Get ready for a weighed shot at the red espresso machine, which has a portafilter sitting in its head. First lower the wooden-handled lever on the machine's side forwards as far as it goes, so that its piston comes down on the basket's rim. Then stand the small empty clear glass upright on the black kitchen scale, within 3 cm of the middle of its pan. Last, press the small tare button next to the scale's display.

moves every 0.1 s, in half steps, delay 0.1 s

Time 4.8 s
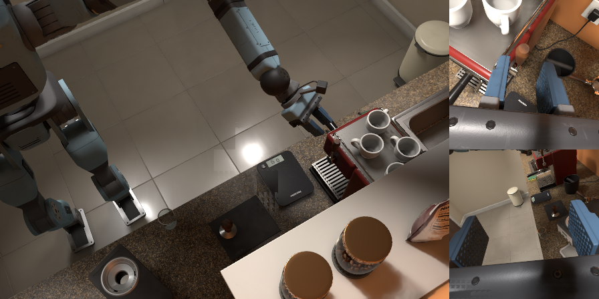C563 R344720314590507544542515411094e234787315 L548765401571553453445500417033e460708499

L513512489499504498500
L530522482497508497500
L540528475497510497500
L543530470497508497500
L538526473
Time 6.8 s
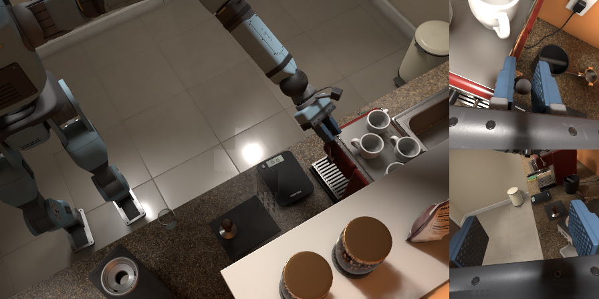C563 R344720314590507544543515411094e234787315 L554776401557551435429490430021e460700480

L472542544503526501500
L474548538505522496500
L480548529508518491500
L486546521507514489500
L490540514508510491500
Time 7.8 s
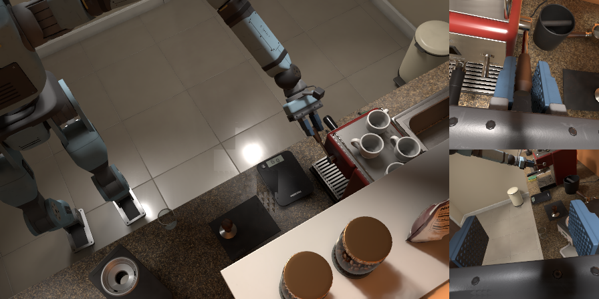C563 R343720314590507544542515411094e234787315 L546792413544550426414500449021e461709493

L499512503503500501500
hold
L499512503503500501523
L497506503501500504500
L494498508499500504527
L487482525e489476524
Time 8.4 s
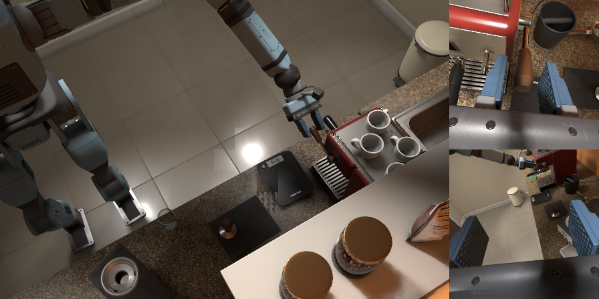C563 R344720313590507544542515411094e234787315 L546793413543551426414499449047e461709493

L470480545501498502506e482472550
L445490538503498501500
L423508522505498503503
L412526494505498503500
L411538469506498505503
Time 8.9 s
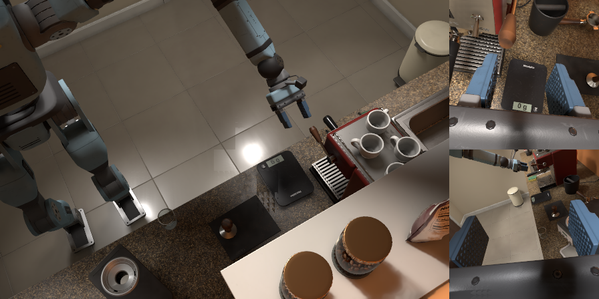C563 R343720314590507544543515411094e234787315 L532792421544554428415499447057e457705509

L410544459506498506500
L409542457508498504503
L406540456508498504500
L406540456506498505504
L409542457506498505500
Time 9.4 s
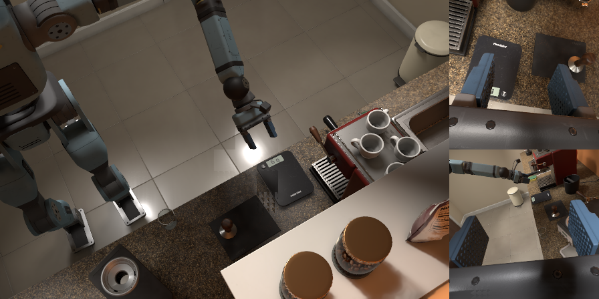C563 R344720314590507544542515411094e234787315 L506803409543560432416498445067e453732525

L409542457506496505503e488600502
L409542457506496505500e486602490
L407540458508498504503e482606483
L407542458508498504500
L409542457506498505503
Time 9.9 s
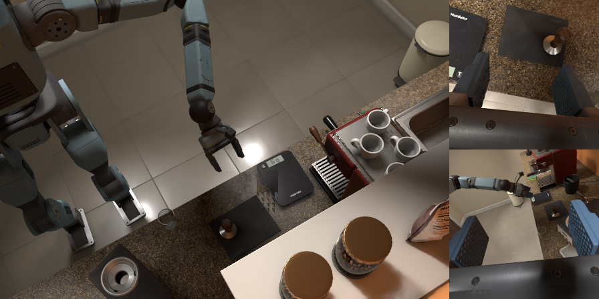C563 R344720314590507544542515411094e234787315 L480815398543566438418499443073e450761524

L409542457506498505500
L409542457506498505503
L407542458506496505500e468592453
L408542460508496504503e463590449
L407542458508498504500e462582447
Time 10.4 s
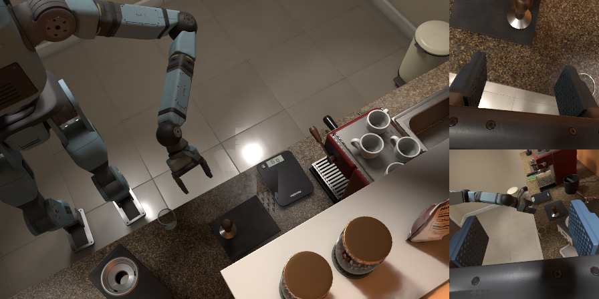C563 R344720314590507544542515411094e234787315 L455827386542571443420499440082e443787513

L409542457506498505503e459576444
L412540461506498505500e457570444
L417538463506498505500
L434530470505498503500
L454520479505498503500
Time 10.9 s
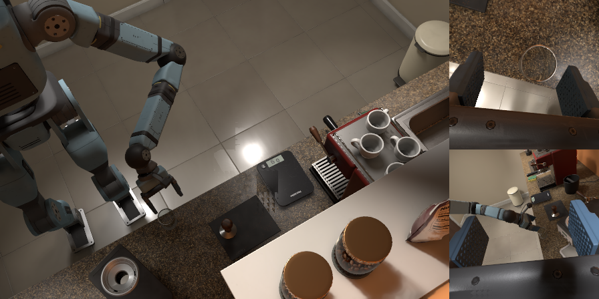C563 R344720314590507544542515411094e234787315 L430837375540576448421500438085e431807498

L476510489
hold
hold
hold
L505512496
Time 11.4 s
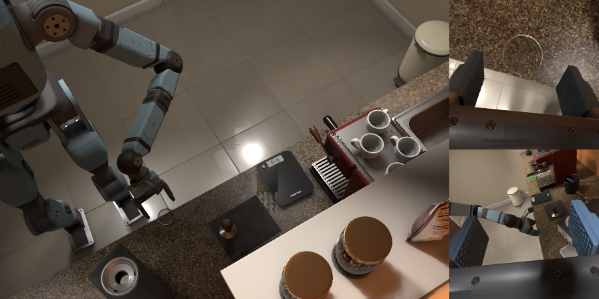C563 R344720314590507544542515411094e234787315 L426839373540577450422500438085e428811494

L509526489
L514540483
L517550482
L519554479e483514486
L517550480e483516485
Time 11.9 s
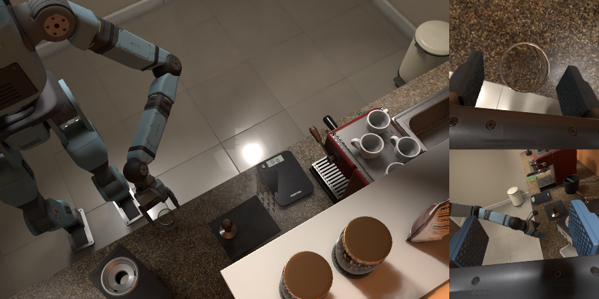C563 R344720314590507544542515411094e234787315 L429849369540577450422500438085e427813492

L512540484
L509528489
L505514494
hold
hold
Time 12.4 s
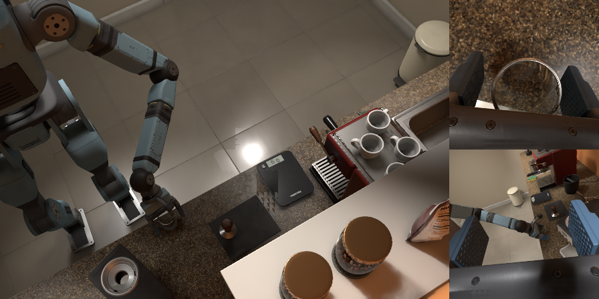C563 R344720314590507544542515411094e234787315 L432857366540577450422500438085e424816488

L500500500500500500465
hold
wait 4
L500498500500500500494
hold
hold
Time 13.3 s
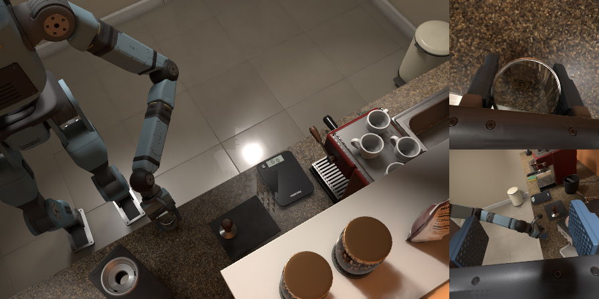C563 R344720314590507544542515411094e234787315 L432857366540577450422500438055e424816488

hold
L505480503500498500500
L513458507500496500500
L533440511500494500500
L554434519500492500500
L580452529500490500500e533466525
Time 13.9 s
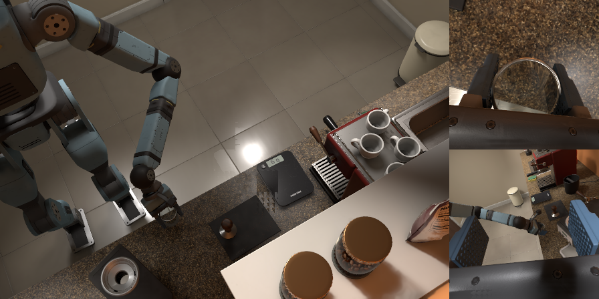C563 R344720314590507544542515411094e234787315 L436849367541577451423500436055e427813489

L594478533500490500500e529466531
L602492537500490500500e529464531
L604498536500492500500e528464529
L604500536499492498500e525466526
L602500537499492498500e522468522
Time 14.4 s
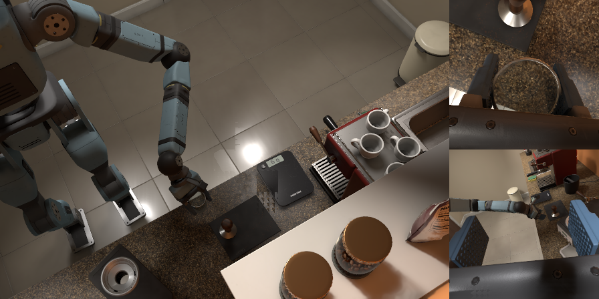C563 R344720314590507544542515411094e234787315 L461842376545577455429500429055e436803497

L602500537500492500500e521470519
L602500537500490500500
L604498536500490500500
L602498537500492500500
L602498537500492500500e515478502
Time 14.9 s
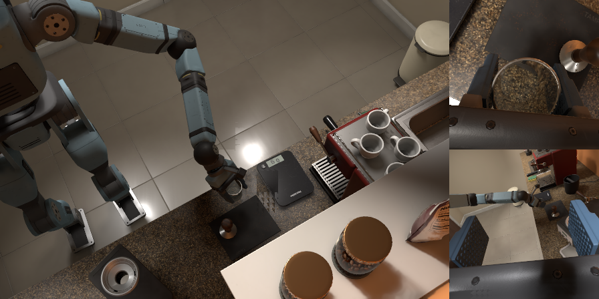C563 R344720314590507544542515411094e234787315 L490843386549577459435500424055e442794501

L602500537500492500500e511484496
L602500537499490498500e513484489
L602502537499490498500e514486485
L597512534502492499500e510494478
L585522530502494499500e507500470
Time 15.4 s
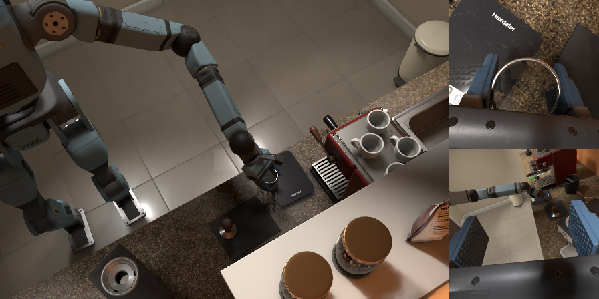C563 R344720314590507544542515411094e234787315 L519843397552576462442500418055e446789500

L557530522500496500500e502506472
L531530513
L512520505
hold
hold
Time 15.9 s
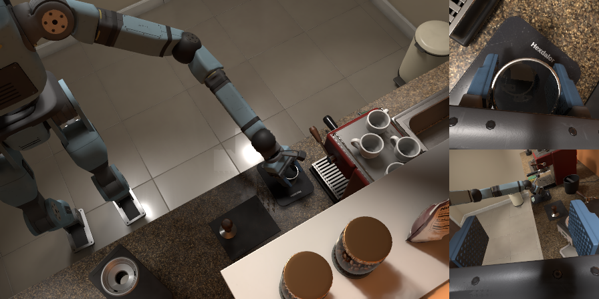C563 R344720314590507544542515411094e234787315 L533850402553577464445500417055e447790493

hold
L500506500
L500514500
L497516499
L497514499500500500525
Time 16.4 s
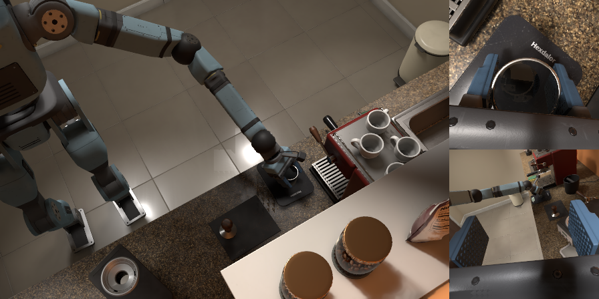C563 R344720314590507544542515411094e234787315 L533851402553577464445500417055e446791493

hold
hold
hold
hold
L500502500
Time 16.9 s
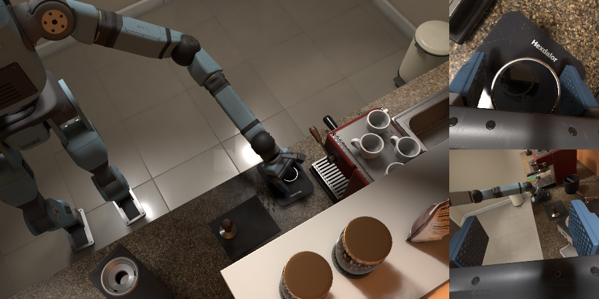C563 R344720314590507544542515411094e234787315 L533853402553577464445500417080e446791492

hold
hold
hold
L482492510
L464484524501500502500
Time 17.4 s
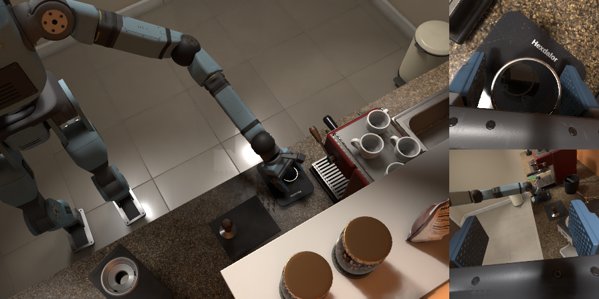C563 R344720314590507544542515411094e234787315 L533853402553577464445500417080e446792492

L447478538
L435478546503500503460
L437488545503500503460
L447502538501500502460
L462516527501500502460e490494535
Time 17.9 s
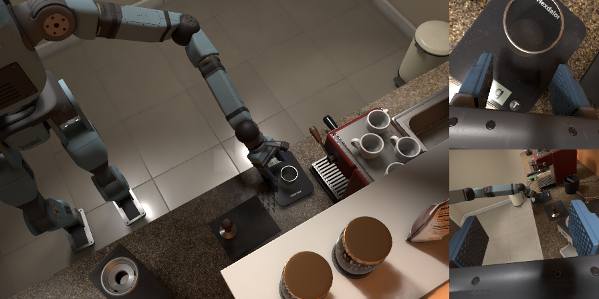C563 R343720314590507544542515411094e234787315 L519848411552578466445500417055e445785510

L478524517501500502460e490506516
L490528507e492512502
L497528503
L500524500
L500518500
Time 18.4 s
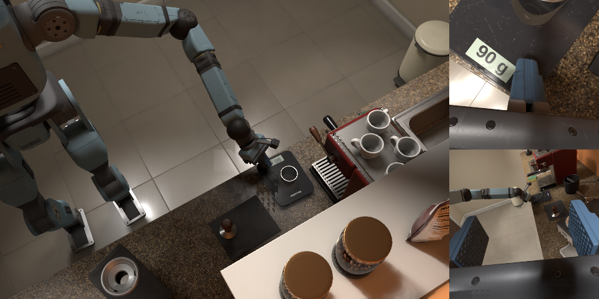C563 R344720314590507544542515411094e234787315 L513855416551579466445500417000e443786515

L500510500
hold
hold
hold
L496486501499500498500
L495464504497500497519
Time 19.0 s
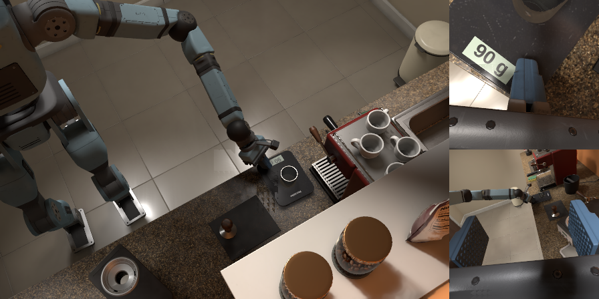C563 R343720314590507544542515411094e234787315 L513856416552578466445500417000e443787514

L492436507496500493500
L484420509495500491540e506454540
L483414512493500490540e505448542
L483416512493500490540e507442542
L483416512493502490538e508436537
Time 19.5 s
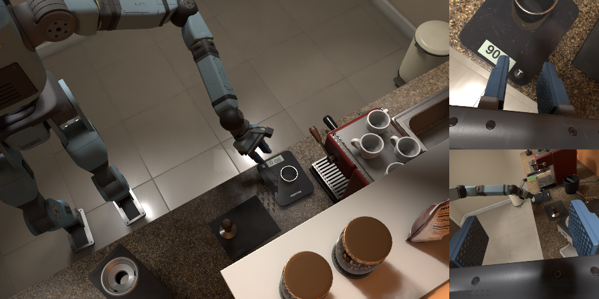C563 R344720314590507544543515411094e234787315 L509839418557573462445500417042e444776523

L483420512493500490532
L486436509496500493500
L489456506496500495500
L494476502
hold
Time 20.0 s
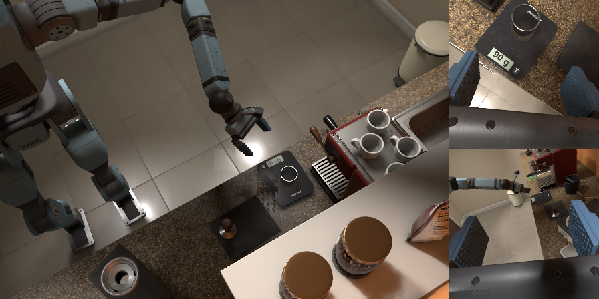C563 R343720314590507544543515411094e234787315 L505820421563566458445500417094e446760531

hold
hold
hold
L500500500
hold
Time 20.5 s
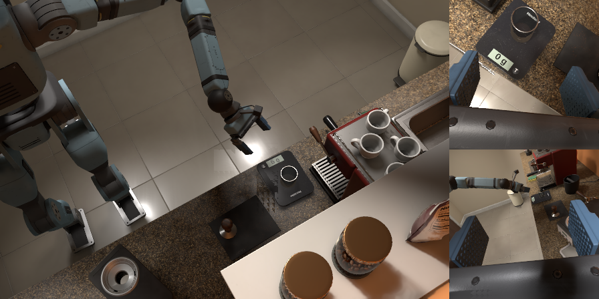C563 R344720314590507544542515411094e234787315 L505819421563566458445500417094e446759531

hold
hold
hold
hold
hold
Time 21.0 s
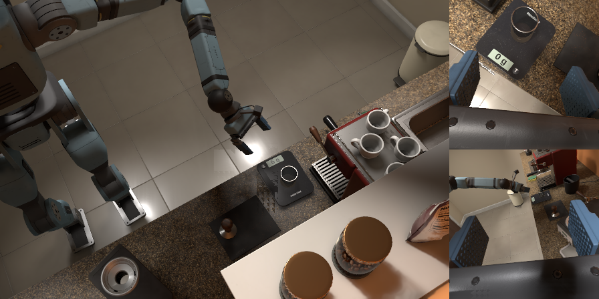C563 R344720314590507544542515411094e234787315 L505819421563566458445500417094e446759531

done
